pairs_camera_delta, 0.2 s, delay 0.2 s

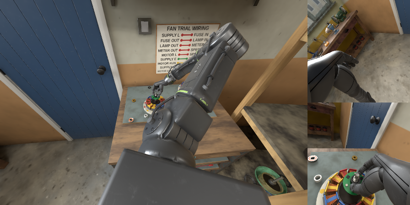R 15 -50 703, -23 90 37, -83 -39 41, 10, tips 13 24 104, 13 55 105, 6 37 56, -8 35 50, -18 34 45. L -506 399 71, 0 73 68, 97 18 -19, 81, tips 13 10 103, 18 -89 104, 3 -90 105, -11 -90 102, -24 -88 86. Base. Head -75 43. Camera 1406, 0 -73 -68

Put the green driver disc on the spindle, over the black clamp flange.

R: position x=+0 y=+20 z=+19 rotation rx=-0.1 ry=+0.1 rz=+0.0 grip=-10 thumb thumb_x=+0 thumb_y=+4 thumb_z=-1 index index_x=+0 index_y=-3 index_z=-1 middle middle_x=+0 middle_y=+0 middle_z=+0 ring ring_x=+0 ring_y=+0 ring_z=+1 little little_x=+0 little_y=+0 little_z=+0 | L: position x=+0 y=+0 z=+0 rotation rx=+0.0 ry=+0.0 rz=+0.1 | base forward=+0 left=+0 turn_left=+0.0 | head pan=+0.1 tilt=+0.0
